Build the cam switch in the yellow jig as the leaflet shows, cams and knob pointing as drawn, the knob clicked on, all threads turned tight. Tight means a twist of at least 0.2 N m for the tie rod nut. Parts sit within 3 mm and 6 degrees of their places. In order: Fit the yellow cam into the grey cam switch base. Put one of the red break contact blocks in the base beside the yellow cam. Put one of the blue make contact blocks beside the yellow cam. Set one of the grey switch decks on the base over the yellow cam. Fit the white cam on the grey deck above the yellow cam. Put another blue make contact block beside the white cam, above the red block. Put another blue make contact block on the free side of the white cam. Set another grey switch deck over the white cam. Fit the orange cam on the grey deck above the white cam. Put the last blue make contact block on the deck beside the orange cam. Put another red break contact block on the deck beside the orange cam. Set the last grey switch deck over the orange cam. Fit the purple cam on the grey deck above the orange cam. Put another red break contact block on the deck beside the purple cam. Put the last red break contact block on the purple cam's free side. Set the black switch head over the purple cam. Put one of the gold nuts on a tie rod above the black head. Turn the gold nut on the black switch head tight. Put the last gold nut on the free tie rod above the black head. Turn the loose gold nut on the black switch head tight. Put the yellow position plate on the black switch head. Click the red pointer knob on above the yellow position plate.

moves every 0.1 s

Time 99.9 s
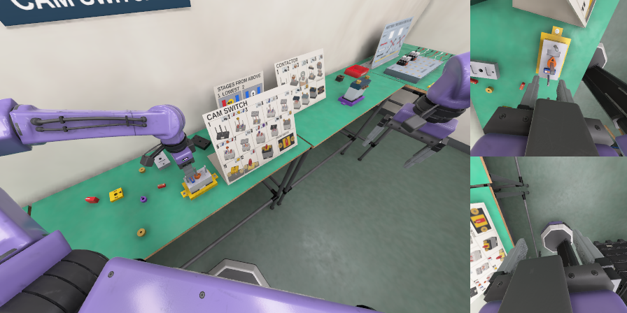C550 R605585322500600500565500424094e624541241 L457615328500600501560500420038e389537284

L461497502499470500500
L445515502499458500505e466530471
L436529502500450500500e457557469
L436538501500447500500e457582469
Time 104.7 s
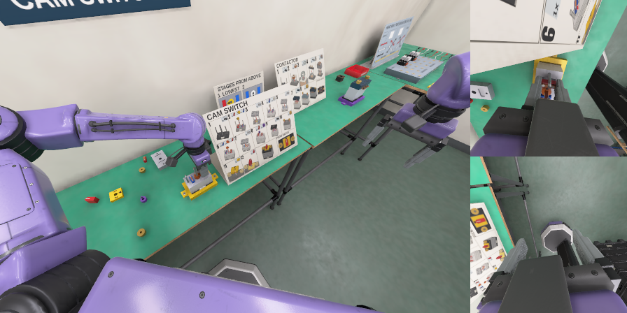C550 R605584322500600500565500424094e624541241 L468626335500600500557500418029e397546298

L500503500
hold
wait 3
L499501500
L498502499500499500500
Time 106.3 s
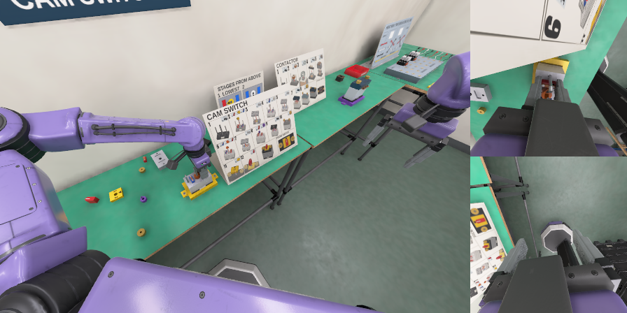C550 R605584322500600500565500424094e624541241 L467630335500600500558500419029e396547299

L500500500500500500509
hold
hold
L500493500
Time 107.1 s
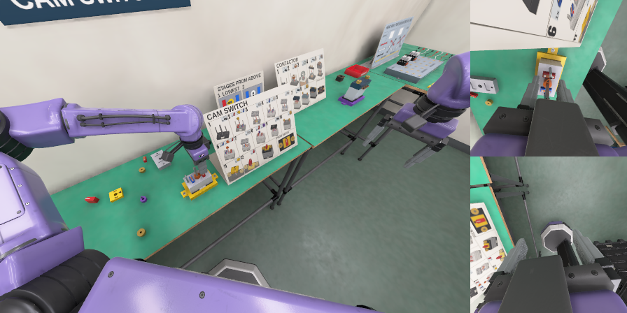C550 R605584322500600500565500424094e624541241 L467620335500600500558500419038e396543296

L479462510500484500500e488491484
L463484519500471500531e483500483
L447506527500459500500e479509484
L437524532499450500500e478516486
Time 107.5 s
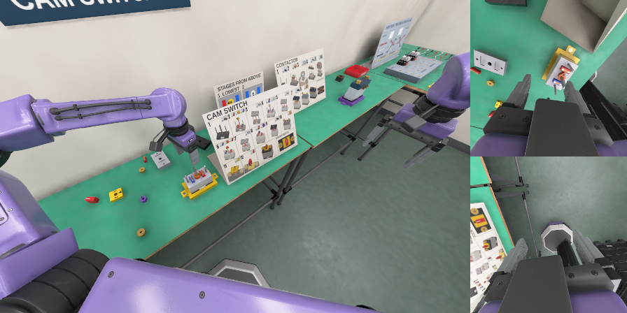C550 R605585322500600500565500424094e624541241 L456611341500600500579500438069e390542291

L434534534500446500500e481518489
L434539534500445500500e485517492
L434541534500445501500e489517496
L436540532500445501500
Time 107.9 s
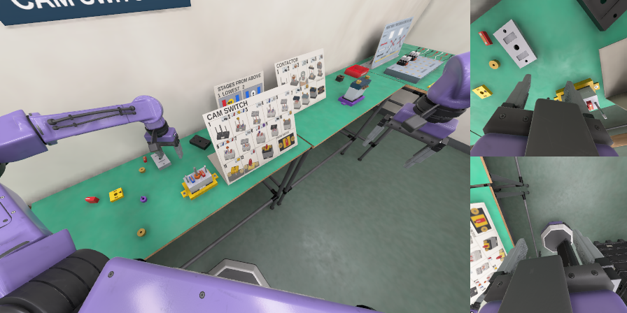C550 R605584322500600500565500424094e624541241 L431625354501600499600499506069e385548287

L439539530500446501500
L448533526501452501500
L461524520501462501500
L476515513501475501500e501505504
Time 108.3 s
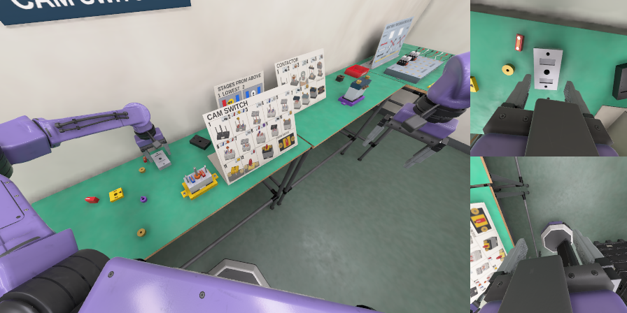C550 R605584322500600500565500424094e624541240 L416635361500600499585500553069e385551289

L488507507501487500500
hold
hold
hold
hold
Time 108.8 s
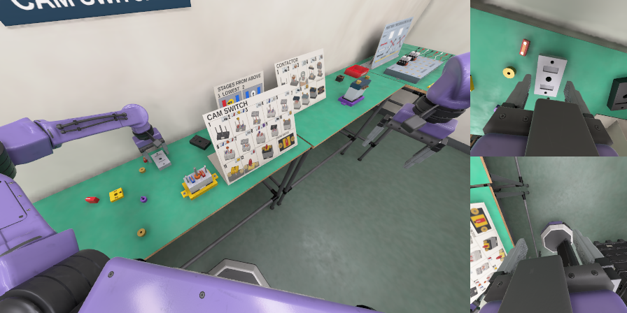C550 R605585322500600500565500424094e624541241 L413637363500600500578500563069e384553289

hold
hold
L500508500
L500516500
L500520500
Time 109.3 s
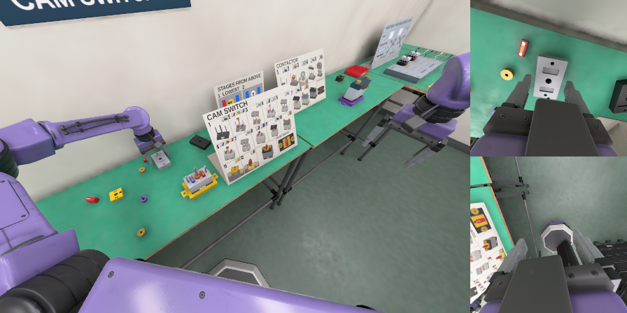C550 R605585322500600500565500424094e624541241 L413640363500600500578500563069e385553290

L500518500
L501511500
L500505500
hold
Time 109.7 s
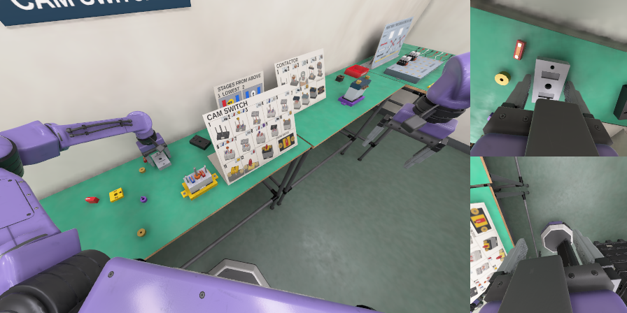C550 R605585322500600500565500424094e624541241 L413644363500600500578500563069e385554291

L500500500
L500500500500500500460
L500500500500500500460
L500500500500500500460
L500500500500500500490
L500500500500500500490
L500500500500500500490
hold
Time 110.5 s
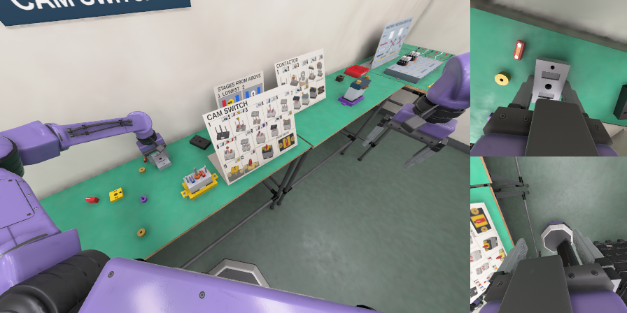C550 R605585322500600500565500424094e624541241 L413644363500600500578500563056e385554291

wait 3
L500488500
L502475499500501500500
L509459494500506500500e495488488
L520450487500515500500e494487486
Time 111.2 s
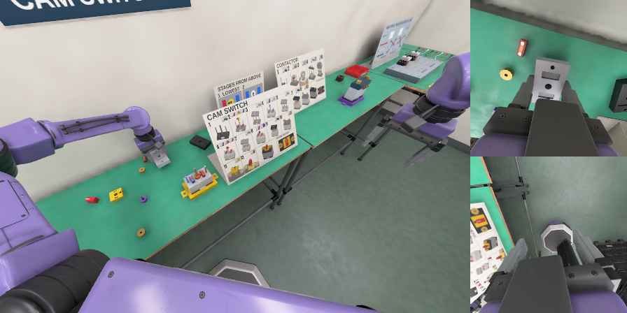C550 R605585322500600500565500424094e624541240 L414637363501600501579499561056e385552289

L534450478500530501500e494488485
L545454471499543500500e496490488
L553462466499553500500e499491493
L557467464499557500500e502491497
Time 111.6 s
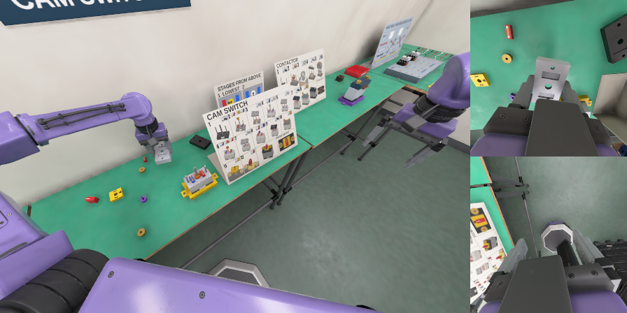C550 R605584322500600500565500424094e624541241 L427621354500600501597500522056e383548285

L559472462499558500500e505490501
L560475461499558500500e509489505
L561477460499558500500e513488509
L559481462499557500500
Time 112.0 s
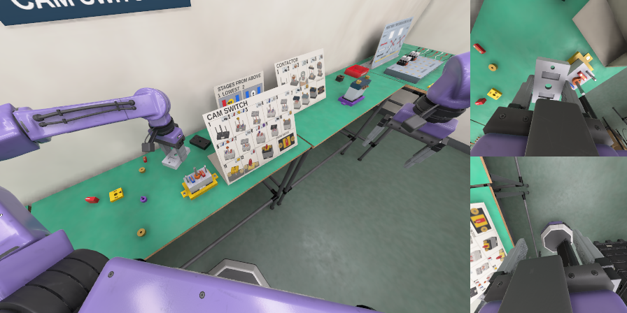C550 R605584322500600500565500424094e624541241 L444613343500600500593500464056e385545286

L550491467499548499500
L539502474499536499500
L524513484500521499500
L512518492
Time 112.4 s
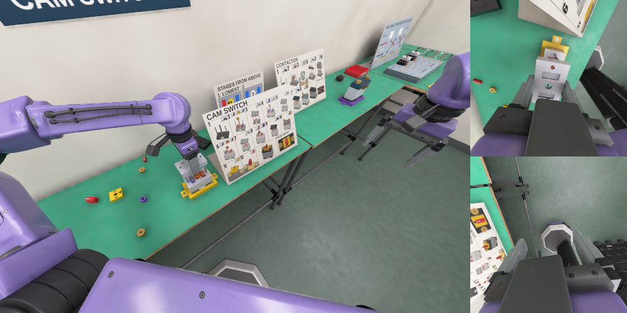C550 R605584322500600500565500424094e624541241 L461611332500600500560500420056e390542290

L503515498
hold
hold
hold
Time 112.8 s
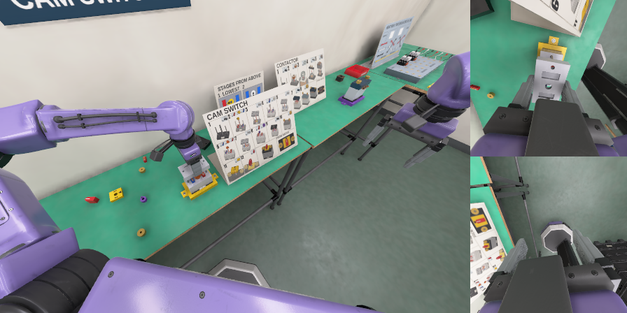C550 R605584322500600500565500424094e624541241 L462615331500600500558500418056e391543291

hold
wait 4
L500501500
L500503500
L500506500
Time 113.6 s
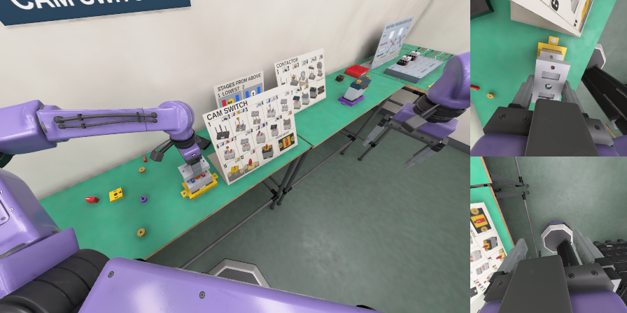C550 R605584322500600500565500424094e624541241 L462615331500600500558500419056e391543291

L500506500
L500506500
L500505500
L500506499
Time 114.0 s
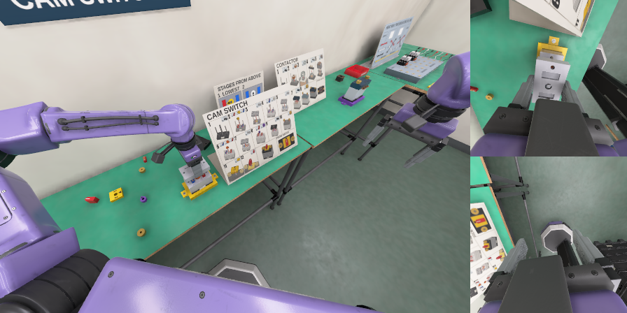C550 R605584322500600500565500424094e624541241 L462617331500600500558500418056e391544292

L500506500e500505503
L500506500
L500505500
L500505500
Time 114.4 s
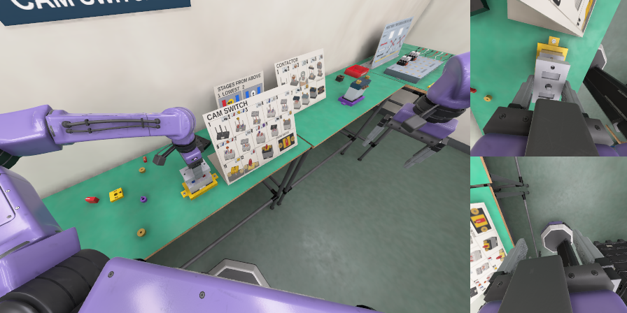C550 R605584322500600500565500424094e624541241 L462620331500600500558500419056e391545292

hold
L500502500
hold
hold
hold
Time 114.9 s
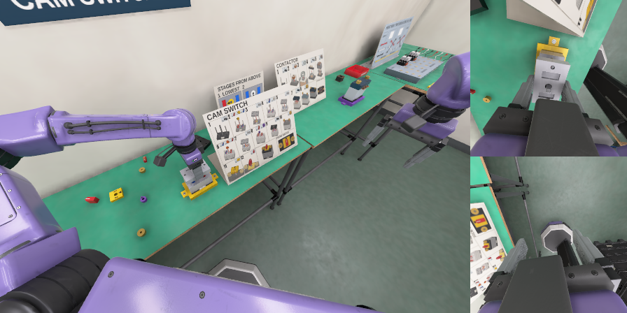C550 R605585322500600500565500424094e624541241 L462621331500600500558500418056e391545293

L500508499
L500517499
L500521499
L500518500
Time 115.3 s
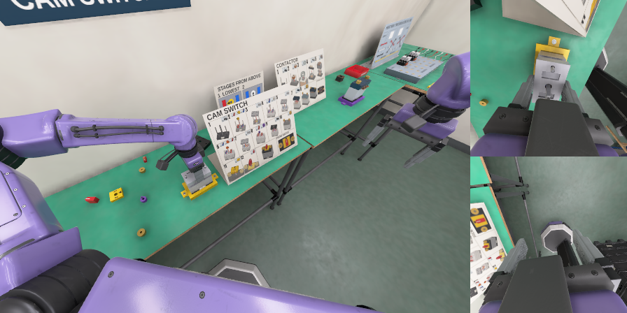C550 R605584322500600500565500424094e624541241 L462625331500600500558500418056e391547294

L500511500
hold
hold
hold
L500500500500500500510
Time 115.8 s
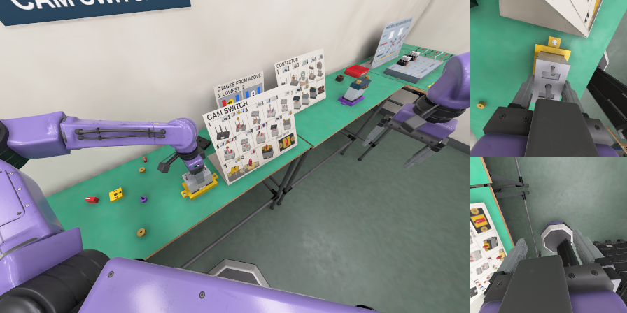C550 R605584322500600500565500424094e624541241 L462628331500600500558500418056e391547294

L500500500500500500508
hold
hold
L500498500
